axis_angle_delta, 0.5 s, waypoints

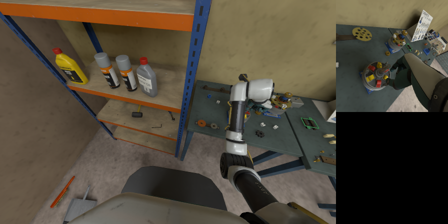R 523 -362 130, 6 3 -100, 44 -90 0, 11, tips 15 28 125, 15 66 125, 6 42 73, -10 41 65, -21 38 58. Base. Head 9 51. Camera 81 8 604, 60 10 -79, 15 -99 -1

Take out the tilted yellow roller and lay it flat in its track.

position: 1.3 -1.3 3.3; rotation: -0.08 0.06 1.00 30.7; gripper: 1.1; thumb: 0.0 0.1 0.0; index: 0.0 0.0 0.0; middle: 0.0 0.1 0.1; ring: 0.0 0.0 0.1; little: 0.0 0.1 0.1
base: 0.0 0.0 0.0
